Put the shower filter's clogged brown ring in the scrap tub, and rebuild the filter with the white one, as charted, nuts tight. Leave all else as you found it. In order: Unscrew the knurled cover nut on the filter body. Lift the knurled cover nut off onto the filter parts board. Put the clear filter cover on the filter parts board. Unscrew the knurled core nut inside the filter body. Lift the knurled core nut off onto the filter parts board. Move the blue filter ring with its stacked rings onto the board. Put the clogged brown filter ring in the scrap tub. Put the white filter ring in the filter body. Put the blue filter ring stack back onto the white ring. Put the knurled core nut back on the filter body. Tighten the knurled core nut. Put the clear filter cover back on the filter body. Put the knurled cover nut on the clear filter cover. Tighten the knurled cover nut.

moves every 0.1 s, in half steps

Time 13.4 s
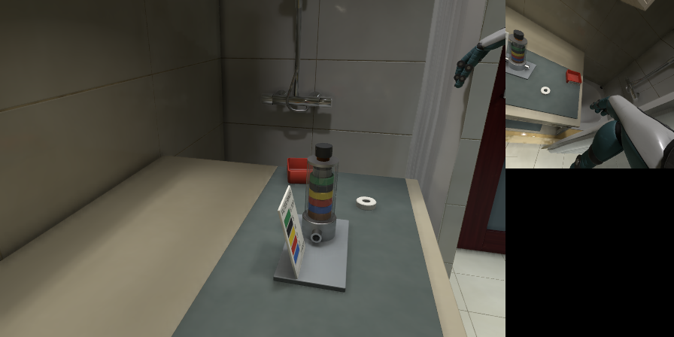C521 R627530449500600500421500561096t515488623i521606624m504606625r487607622l472604602e696543429

R501496496
B501500503
B502501513
R499498497 B504503526
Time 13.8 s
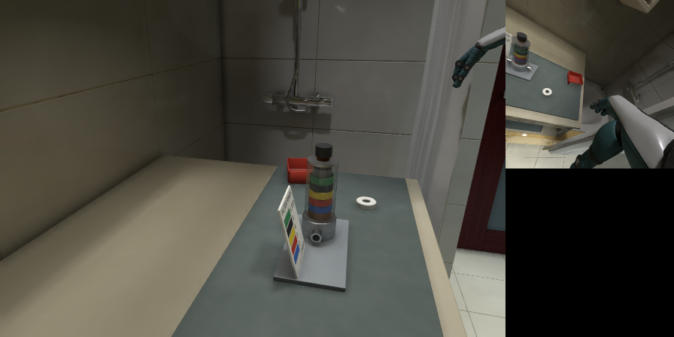C521 R625530448500600500419500559096t515488623i521606624m504606625r487607622l472604602e694543430

B506504538
B509505548
B510507558
B511508565
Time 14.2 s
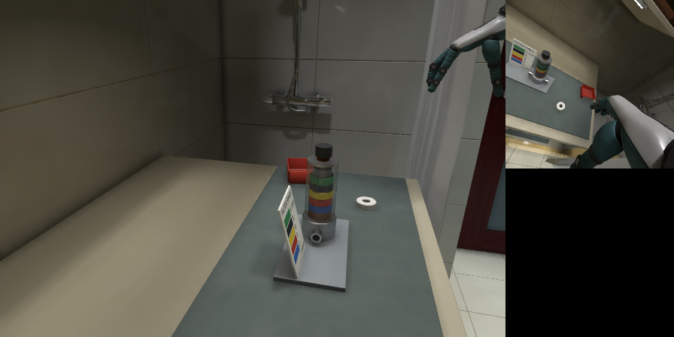C521 R604530435500600500411500546096t515488623i521606624m504606625r487607622l472604602e678543428

B512508571
B513508574
B513508577
B512509576
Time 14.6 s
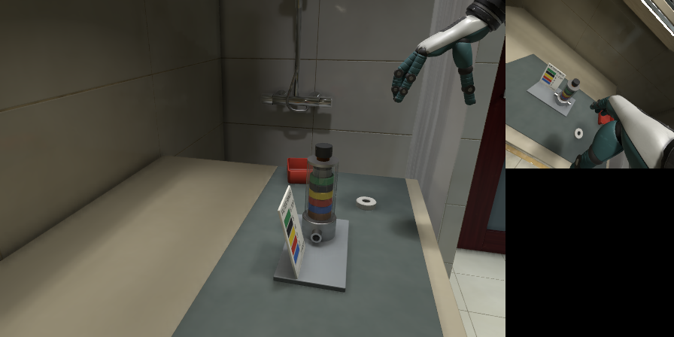C521 R579530412500600500403500524096t515488623i521606624m504606625r487607622l472604602e653543422

B511508571
B511507566
B510507559
B509506551
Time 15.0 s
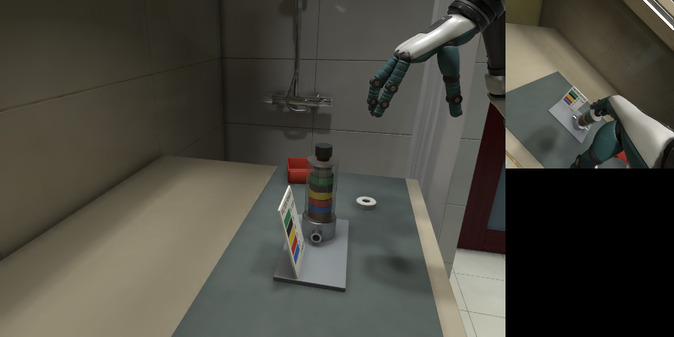C521 R562530388500600500400500505096t515488623i521606624m504606625r487607622l472604602e632543412

B507504540
B505503529
B502502515
hold
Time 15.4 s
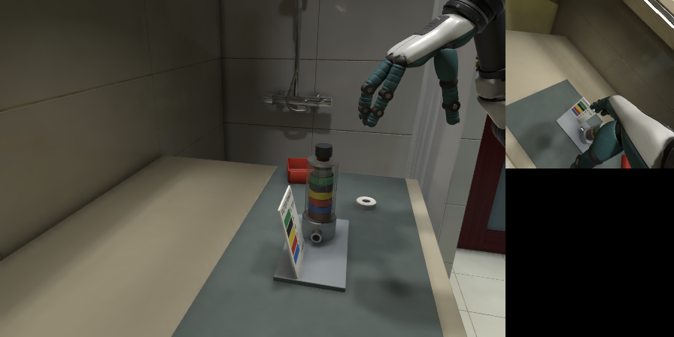C521 R557530377500600500400500498096t515488623i521606624m504606625r487607622l472604602e623543406

hold
hold
hold
hold
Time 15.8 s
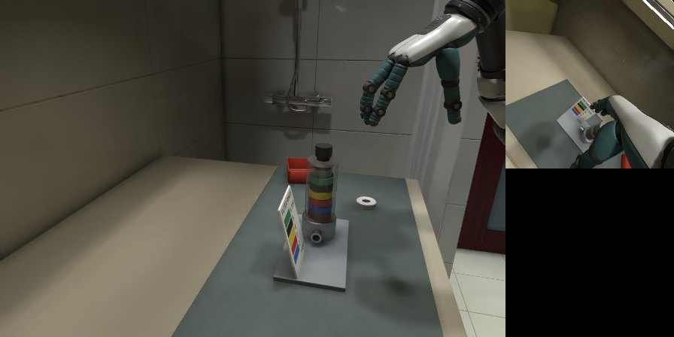C521 R558530378500600500400500498096t515488623i521606624m504606625r487607622l472604602e623543406

hold
hold
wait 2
Ri499500500m500495500r500499500
Ri497500500m500471496r500482501l500495503
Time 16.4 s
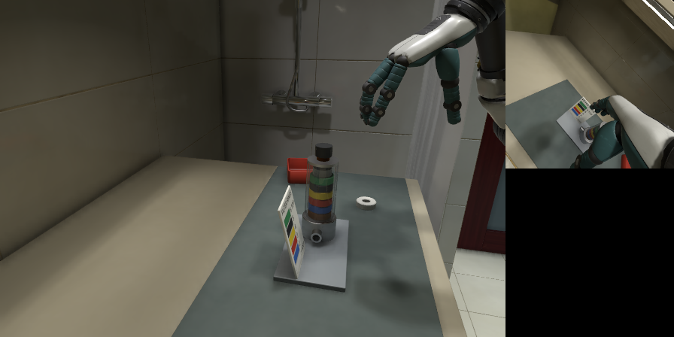C521 R558530378500600500400500498096t515488623i521606624m504606625r487607622l472604602e623543406

Ri495500500m501446477r501452490l503467506
Ri495500500m502446460r502437461l507440489
Rm502466454r502454449l507441461
Rr502480458l502468454
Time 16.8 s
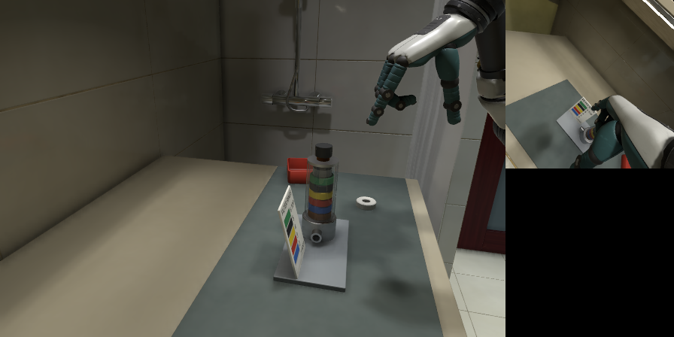C521 R557530378500600500400500498073t515488623i516605624m506546588r489543589l478546594e623543406

Rm500499488r501497482l501493467
Rm500500496l501501490
Rr500500495l501500496
hold
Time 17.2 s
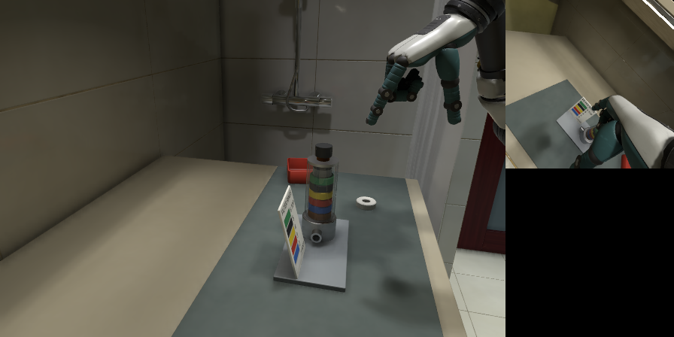C521 R557530378500600500400500498072t515488623i515605624m506544575r490540570l479539562e623543406

R502498494497500501500r500500498
R499498489495502503500r500500499l500500499
R499498485491502503500
R499498478485502506500
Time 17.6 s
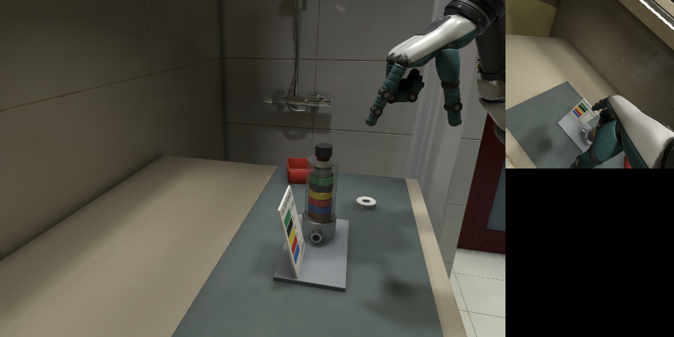C521 R557530376499600496400499499072t515488623i515605624m506544574r490540567l479539560e624543405

R498498476483504507500
R497496472478506508500
R497494465472506508500
R499494460468506508500
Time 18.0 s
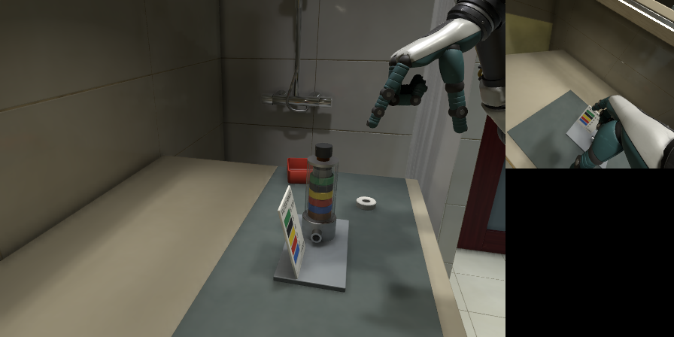C521 R556530370493598480400494503072t515488623i515605624m506544574r490540566l479539560e626545406

R498492455464508507500
R501488452458508507500
R502482450452508505500
R506478449447510501500
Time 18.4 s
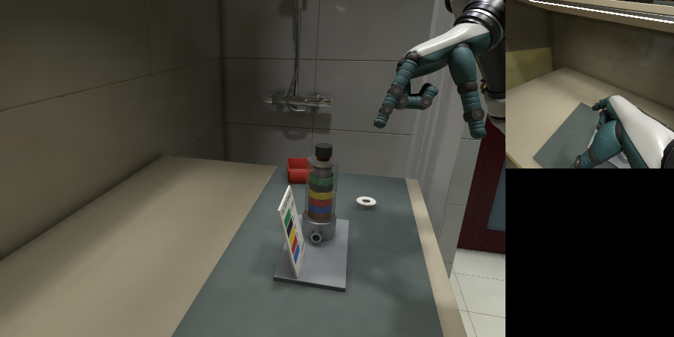C521 R555528359487587452401492511072t515488623i515605624m506544574r490540566l479539560e631548405

R508472450441510499500
R512466451435510497500
R515460454430510494500
R517454461425510490500
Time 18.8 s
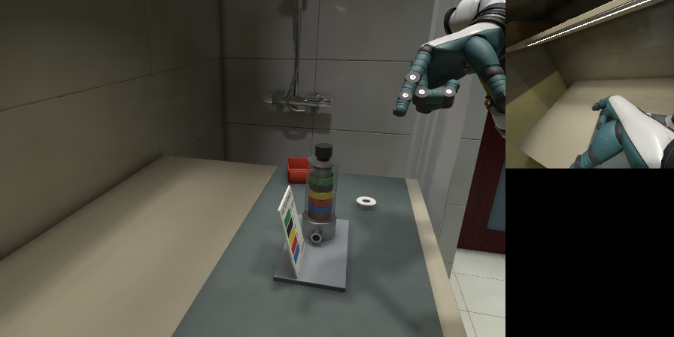C521 R557520348484557420402502521072t515488623i515605624m506544574r490540566l479539560e637552406

R517448468421510484500
R518442479416508480500
R518440491411508476500
R517440506408506471500
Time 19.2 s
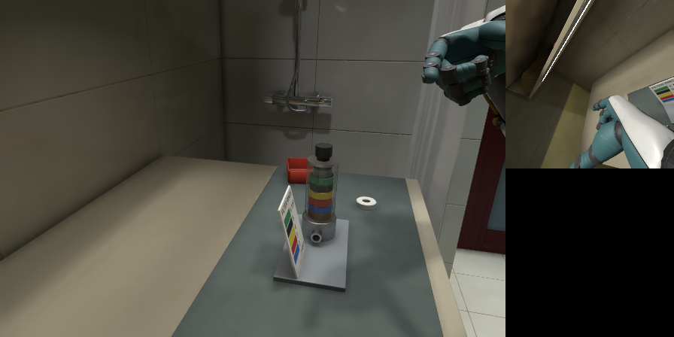C521 R560507343482503402406528519072t515488623i515605624m506544574r490540566l479539560e645556406

R515440518407504469500
R511444531404504466500
R508450547401502463500
R503458560399500462500
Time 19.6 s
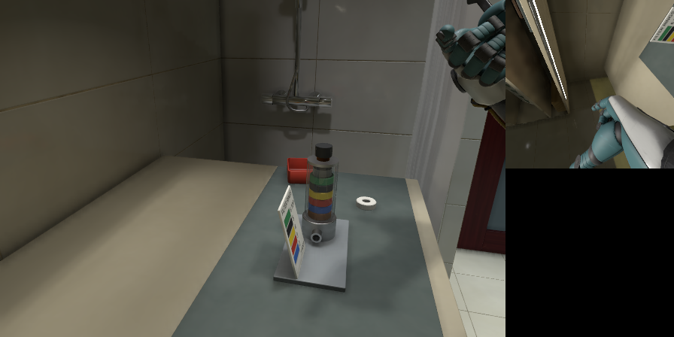C521 R562493351472444422417555491072t515488623i515605624m506544574r490540566l479539560e653559406

R499470571399498462500
R496484581397498461500
R494498589397496461500
R492512592397496461500
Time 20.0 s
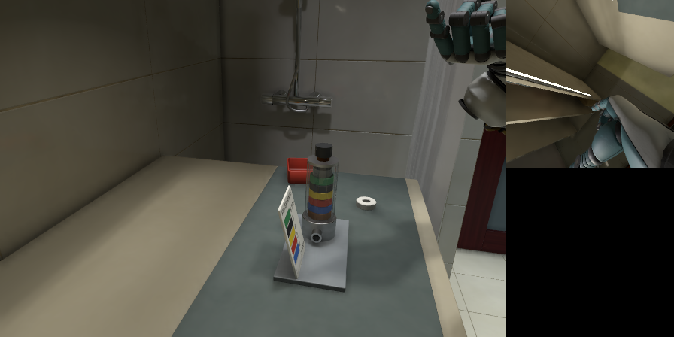C521 R561488371452416477434553446072t515488623i515605624m506544574r490540566l479539560e663561407

R491526596396498463500
R494540595399500466500
R494554593399500468500
R497566590400502471500
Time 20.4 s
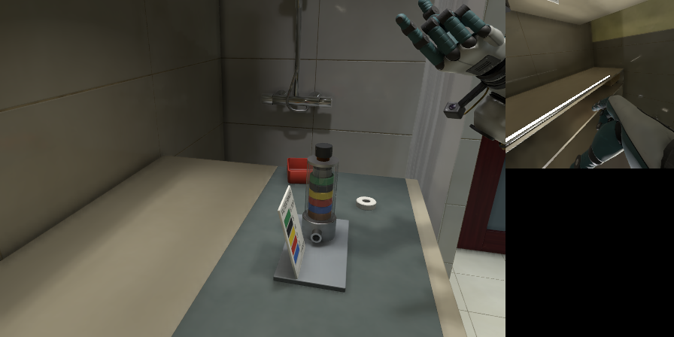C521 R558498394431436535445515418072t515488623i515605624m506544574r490540566l479539560e672561408

R502574581403506474500e540502492
R507580574407508475500e539500498
R511584567412510479500e536498499
R514586558418512481500
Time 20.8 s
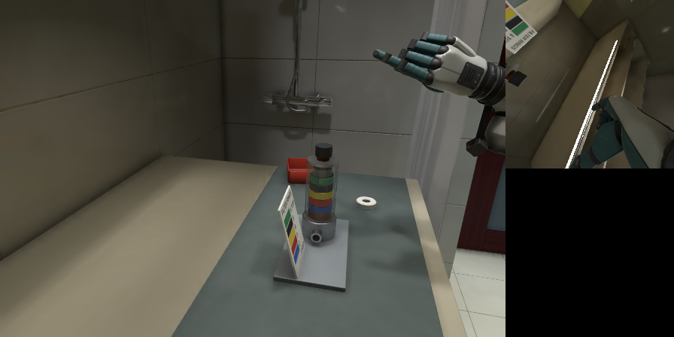C521 R559517412426485566440470426072t515488623i515605624m506544574r490540566l479539560e680561407

R519588551422516482500
R523586544427518484500
R526580536432518488500
R528576530439518488500
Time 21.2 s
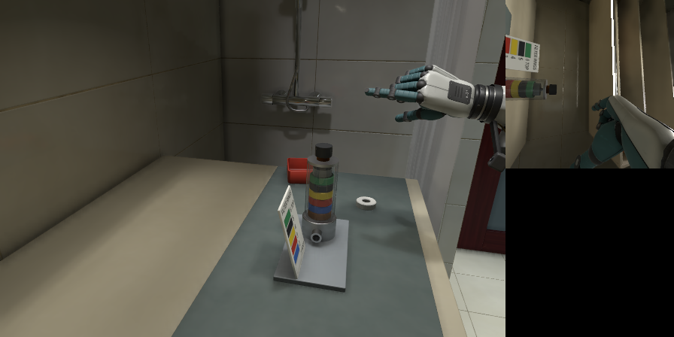C521 R564538423435532569428445458072t515488623i515605624m506544574r490540566l479539560e687561406

R527572526444520490500
R527564520453520490500
R527558515459518490500
R523548512465516492500
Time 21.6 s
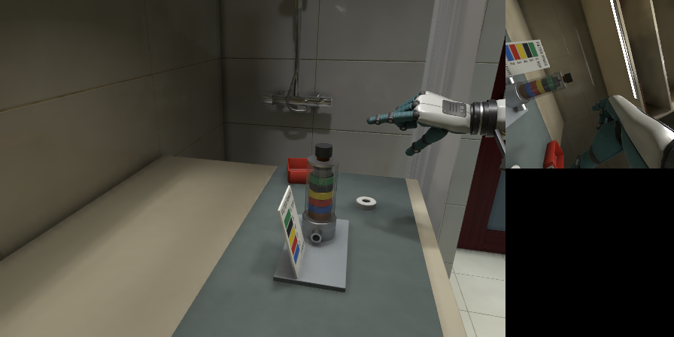C521 R571554428447560560421440490072t515488623i515605624m506544574r490540566l479539560e692560406

R522540510470514494500
R519534506476512496500
R514524503482510496500
R508516501487508496500
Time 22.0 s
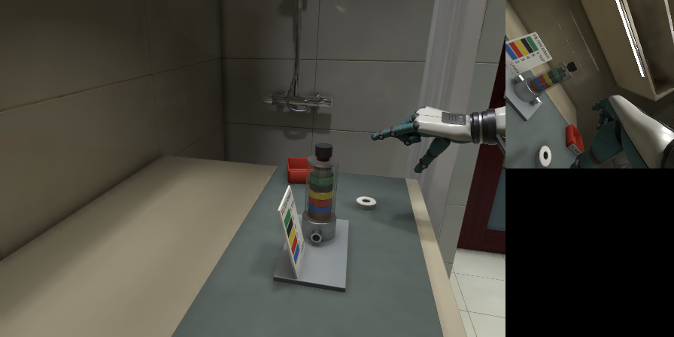C521 R576562429454572552419442508072t515488623i515605624m506544574r490540566l479539560e695559407

R504506499
R501502498
R499500497500500500500
hold
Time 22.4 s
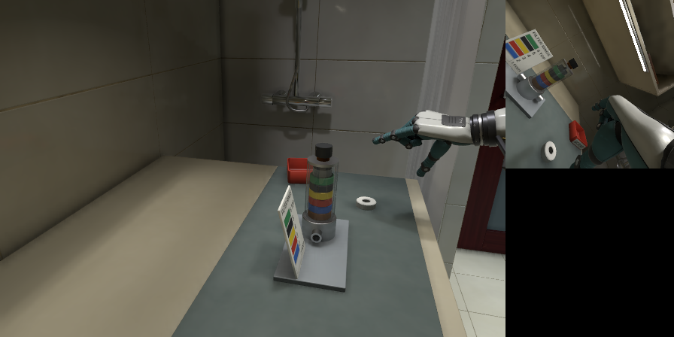C521 R576563430455574550418443511072t515488623i515605624m506544574r490540566l479539560e695559406

hold
R499496497
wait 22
R494486498498506499500t500503501i500494501
R487470500494512500500t500512502i500483502
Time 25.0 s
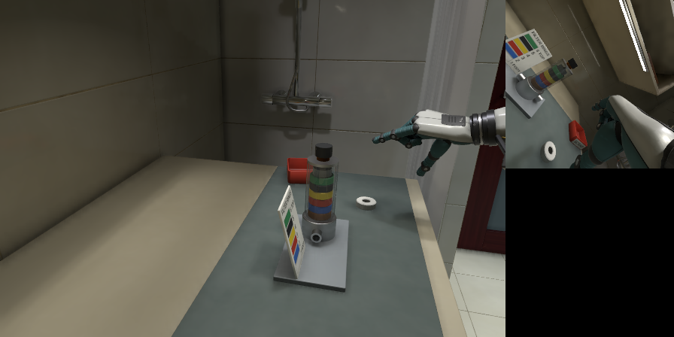C521 R576562430456575550419443513071t515488623i515604624m506544574r490540566l479539560e694560405

R480450502489518503500t500511501i500483501
R473434504484526503500t500513500i500486500
R471424505480530502500t500509500i500489500
R469418504480532502500t500511500i500488500
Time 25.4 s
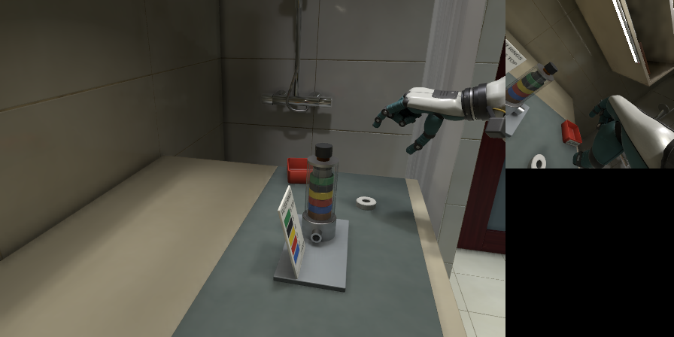C521 R572550431463579548424444533046t515503624i515585625m506544574r490540566l479539560e678563398

R467422504480532502500t500513500i500495500
R468430500480532502500t500511500i500495500
R469434498480532502500t500502500i500496500
R470442496480532502500t501513498i502480497m500500498r500501498l500501498
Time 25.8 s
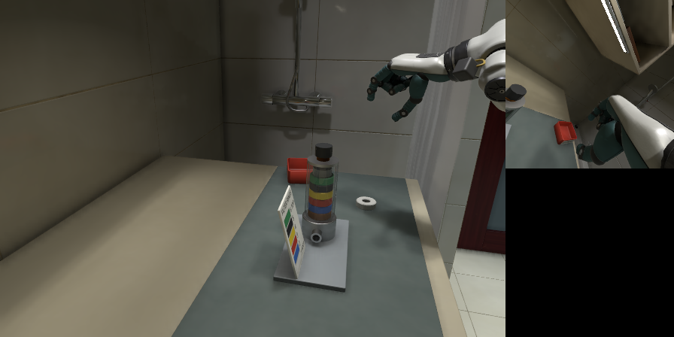C521 R565536431473586543435450558030t515515625i515577625m506544574r490540566l479539560e651561390

R468452494480532502500t500502500i500499500m500499500r500501500l501500500
R467460491480532502500t500504500i500499500
R466468487480532502500t499497500i498510501m500500501r500500501l500500501
R465476484480532504500i499505500
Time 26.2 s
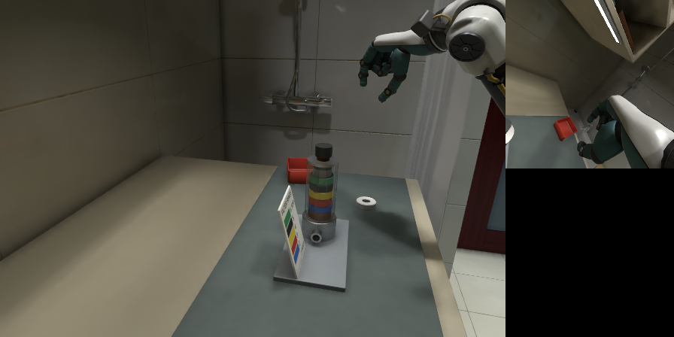C521 R558528430481592535452460578024t515519624i516572625m506543574r490541566l479539560e631552385

R465484480482530504500t500499500
R465492478482530503500
R465500473480532502500
R465508471480532504500
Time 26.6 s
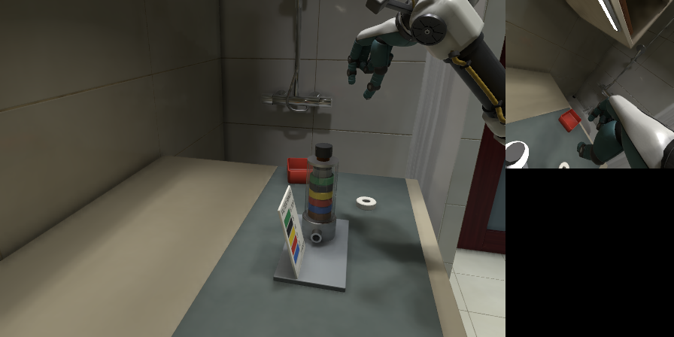C521 R550526425486596526473471592027t515518624i515576625m506544574r490541566l478539560e620543381

R464518469480532504500
R465526467480530502500
R462534462480532502500
R463540460480530504500
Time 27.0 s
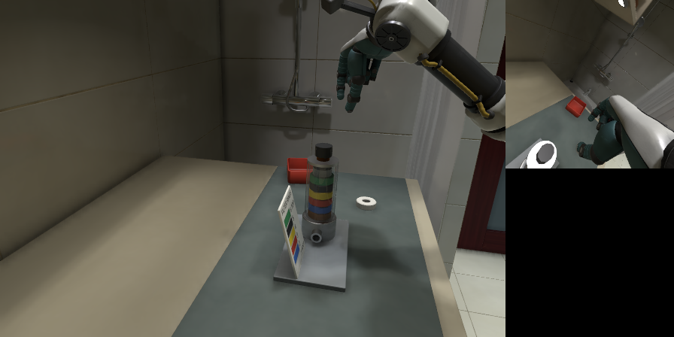C521 R542533418489598515496485599027t515518624i515576625m506544574r490541566l478539560e613536377

R463544458480530504500
R465544461482528503500
R474534470487522502500
R482522477491514503500
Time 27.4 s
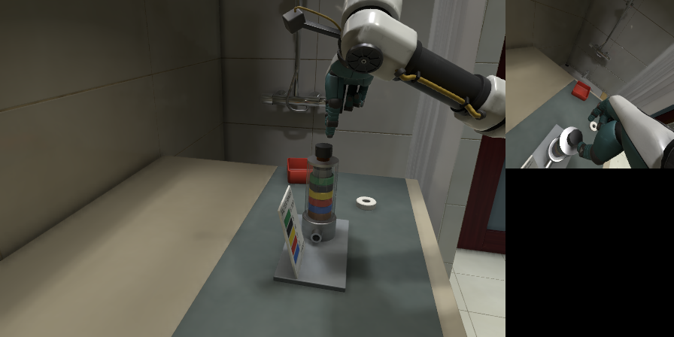C521 R534542410489599504516497599027t515518624i515576625m506544574r490541566l478539560e608529375

R494508487495506503500
R499498496497502501500
R503496499
hold
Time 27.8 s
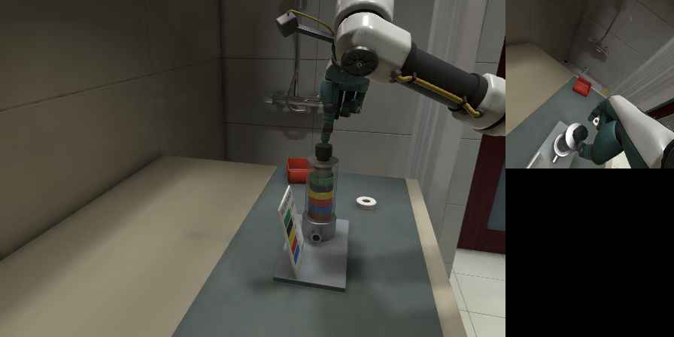C521 R533544409489599502519500598027t515518624i515576625m506544574r490541566l478539560e607528375

hold
hold
R503494497
R504494495
R504494495
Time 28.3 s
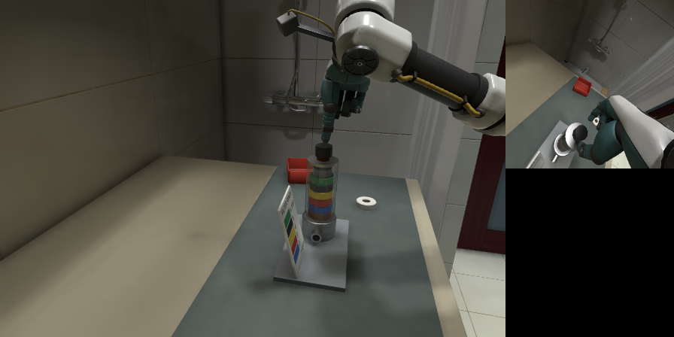C521 R533543408489599502519500598027t515518624i515576625m506544574r490541566l478539560e607528374

hold
hold
R501510503500502500500t500501500
R501522504500506500500t500506500i501496500r500500499l500500499
R501526503500510500500t500501500i500500501r500499500l501500500
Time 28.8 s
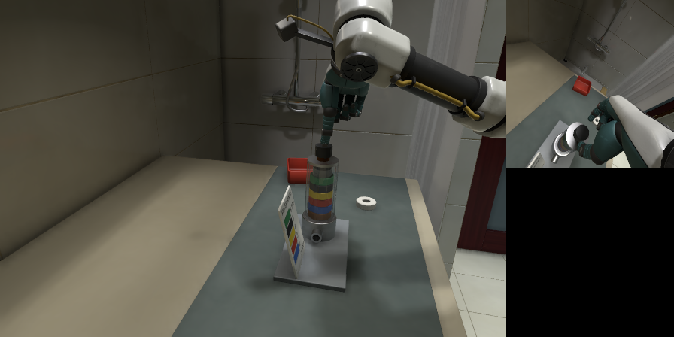C521 R533546409489599502521500598025t515519624i515576625m506544574r490541566l478539560e607529375

R503522499502512501500t500507499i501494499m500500499r500500499l501500499
R503518497502514501500t500498500i499500500m500500501r500500501l501500500
R503514497500512500500m500500501
R501504498500508500500m500500501l500500501
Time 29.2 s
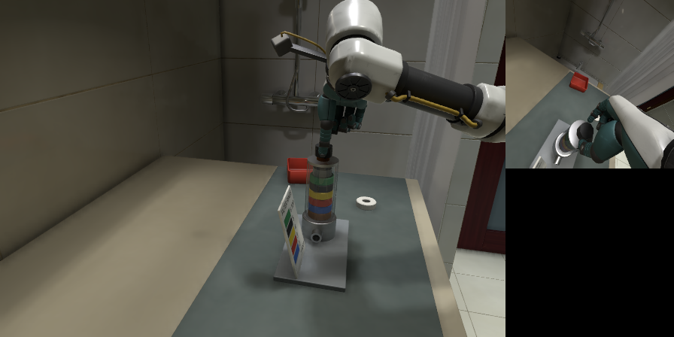C521 R533551409489599504530500595022t515521624i515573625m506543574r490540566l479539559e607528375

Ri500501500
hold
Rr500500499
R503498497t500505500i500496500
hold
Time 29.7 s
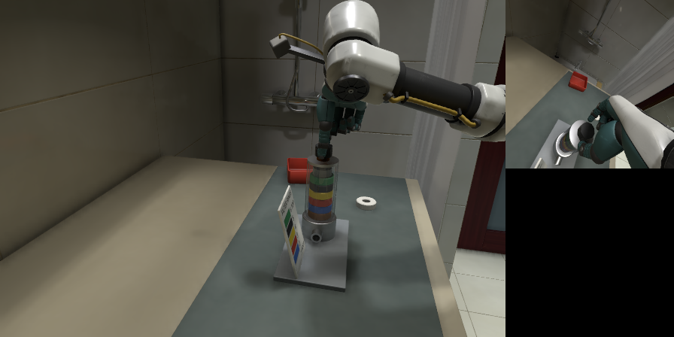C521 R533551409489599504531500595024t515520624i515574625m506543574r490540566l479539560e607528375

R503496497t500505500i500496500
Rt500504500i500496500
Rt500504500i500496500
Rt500499500i500496500
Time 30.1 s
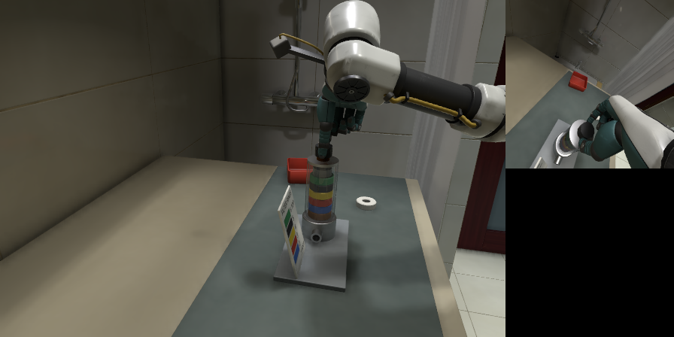C521 R533551409489599504531500595017t515525625i515569625m506543574r490540566l479539560e607528375

Ri500496500
Rt500505499
Rt500514497i501489497m500500497r500500498l500500498
Rt501514497r500500497
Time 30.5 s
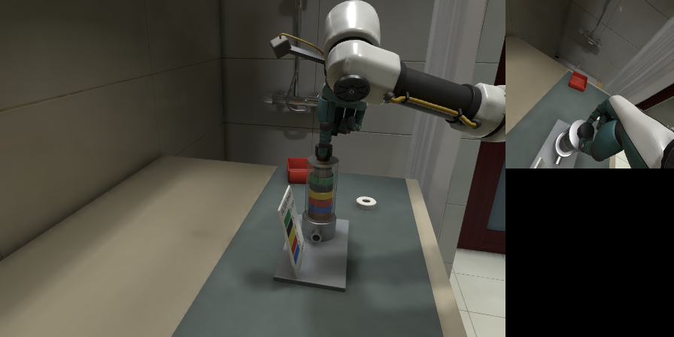C521 R533551409489599504531500595015t515525624i515567625m506543573r490540565l479539559e607528375

R503496499500496500500i502489497m500500497l501500497
R503496499499484502500t501513497i502488497m500500497r500500497
R503496499499464502500t501514497m500500497r500500497l501501497
R502496501500436500500m500500497
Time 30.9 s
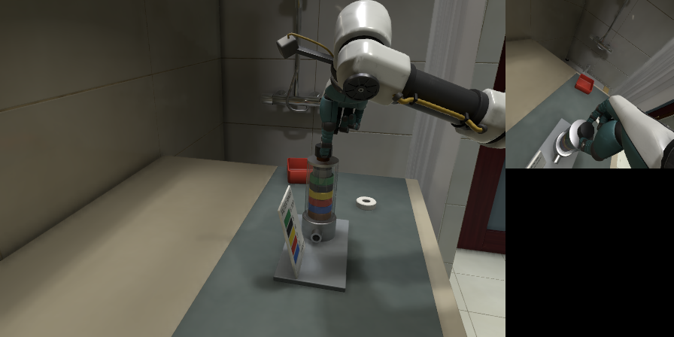C521 R533551409488599501513500599014t515526624i515567625m506544569r490540561l479540556e609531375

R502496501500420500500i502487496m500500497r500500497l500500498
R503496499502442501500t501515496i502486496m500500497r500500497l500500498
Rm500500497l500500498
R501496498500496500500t501516496i502485496m500500497r500501497l500500498
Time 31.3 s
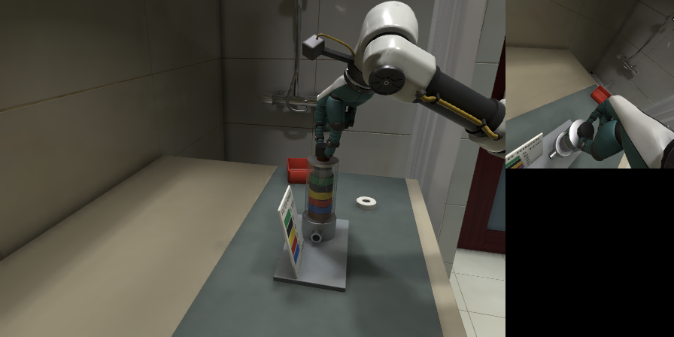C521 R533551409489599498480500598014t515526624i516567625m506544566r491540558l479540553e615539376

Rt501517496m500500497l500501498
Ri502484495m500501498
R503496499500494500500t502517495i502483495r499501499
R503498499500456500500t502518495m500501499l500501499
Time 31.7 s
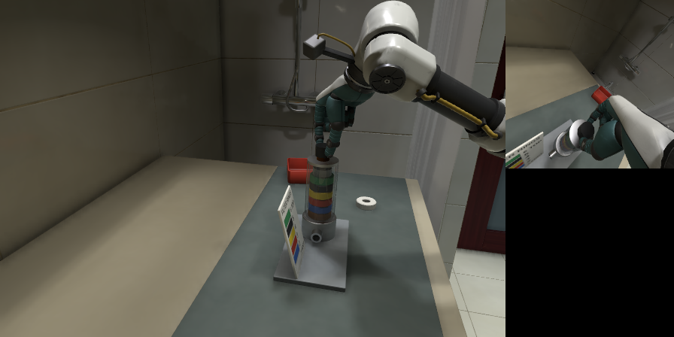C521 R533551409489599497474500597014t515527624i515567625m506544563r490541556l479541552e616539376

R502498501500416500500r499502499
R502496501500394500500i503482495
R500496500500390500500t502520494i503481494
R500498500500390500500t502521493i503479493
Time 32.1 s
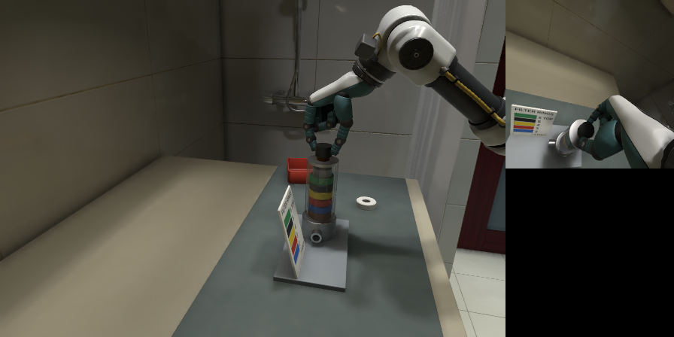C521 R533551409494599490415500553014t515527624i515567625m506545563r490543556l478542551e622546387

R501498498499390502500
R501496498500390500500
R501496498498388499500
R501496496498390499500
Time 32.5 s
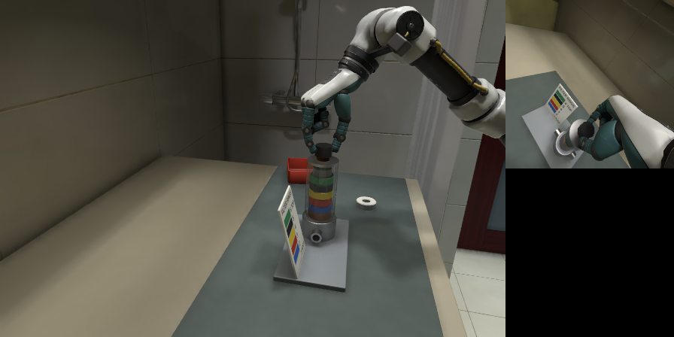C521 R533551410503599489403500475013t515527624i515567625m506545563r490543556l478542551e623542407

R501496496498392499500
R501496496498394499500
R501496496498400499500
R504496495498432499500
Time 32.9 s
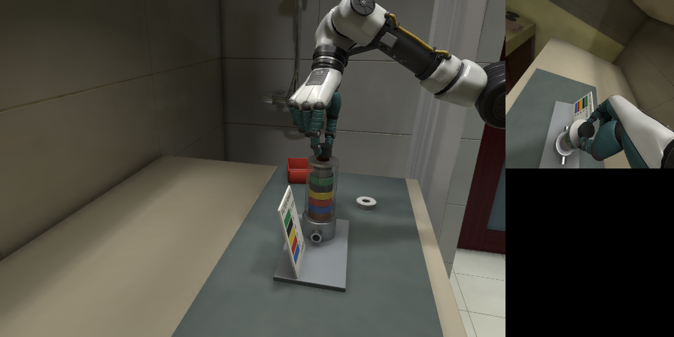C521 R532551409510599493444500417014t515527624i515567625m506545563r490543556l478542551e613528413

hold
R505496497500494500500
hold
hold
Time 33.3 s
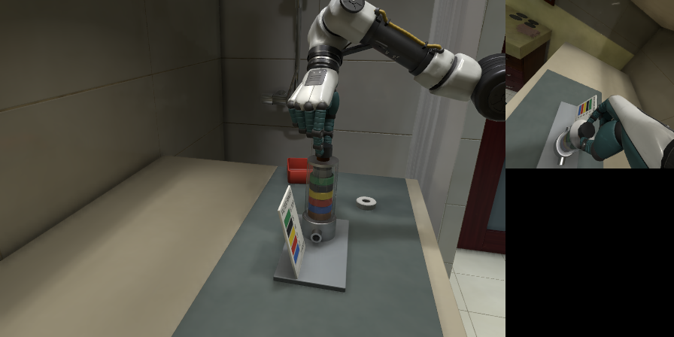C521 R533551409510599493450499413014t514527624i515567625m506545563r490543556l478542551e610525412

Rt503518495i503482494
R504496499502508501500t501507498i501492498
R504496499502542501500t500499500i500501500
R504496499501578498500t500497500i500503500
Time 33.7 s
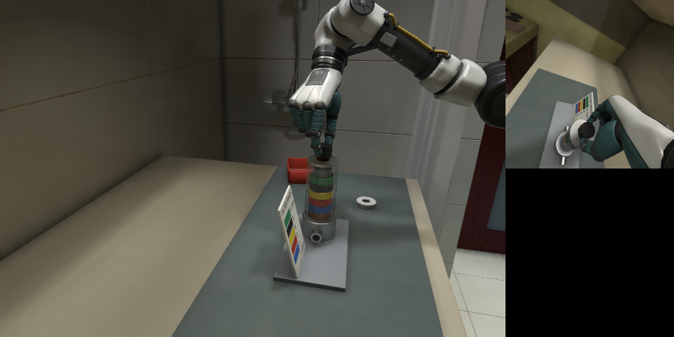C521 R533551409509599492434500425016t513526624i515568625m506545563r490543556l478542551e613528413

R504496499500602500500t501496500i500505500
R504498499500608500500t501496500
R503498497500610500500t500496500m500500501
R501496496502612501500t500498500m500499505r500499502l500499501
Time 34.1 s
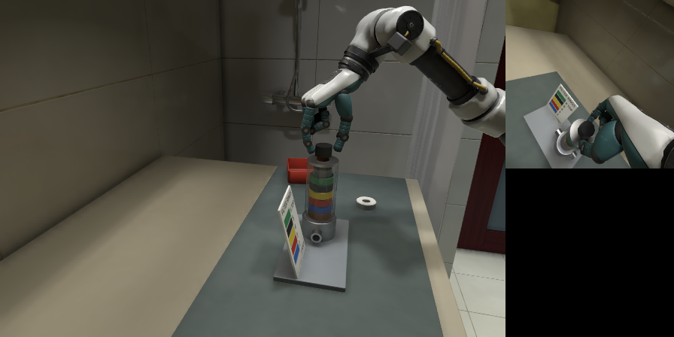C521 R533551410501599488400500494022t514522624i515572625m506545563r490543556l478542551e624542408

R501496496502610501500m500499506r500498506l501498505
R503498497500608500500t501499500m500500506r500499505l500498504
R503498497501610498500m500500506r500499503l501498504
R503496497503612499500m500500505r500498503l501498503
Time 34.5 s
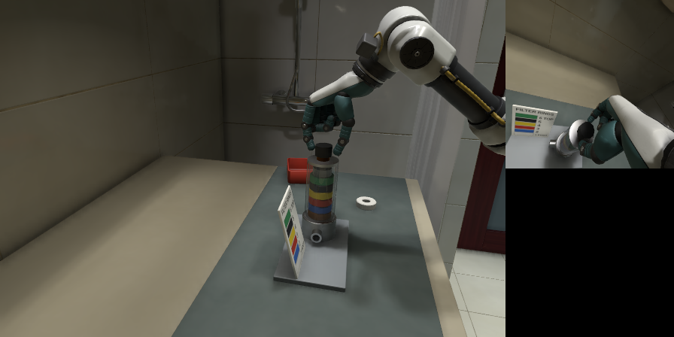C521 R533551410492599490426501568023t515521624i515573625m506544571r490541561l478539556e623546388

R504496495503614499500m500500502r500498504l501499503
R502498494503614499500m500500502
R500496494501614498500m500500502
R502496494501610498500r500501501l500500501
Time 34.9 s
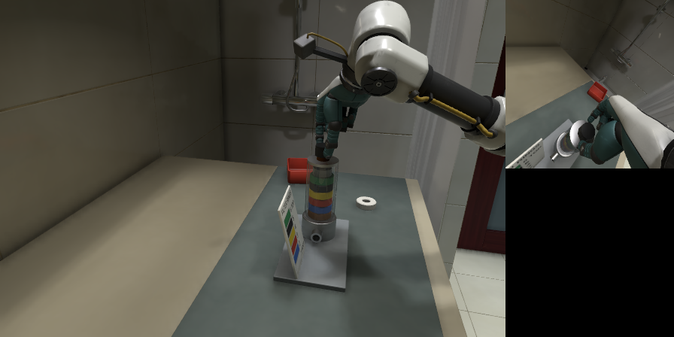C521 R533551409488599499500501600023t515521624i515573625m506543574r490539565l479539558e614537376

R503494497503590499500r500501501
R503494497503548499500r500501501l500501501
hold
hold
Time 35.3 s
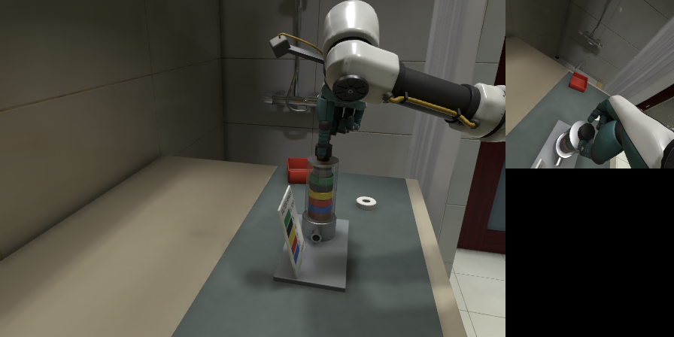C521 R533551410489599504531499595023t515521624i515573625m506544574r490540566l478539559e607528375

hold
Rt500504500i500495500
hold
hold
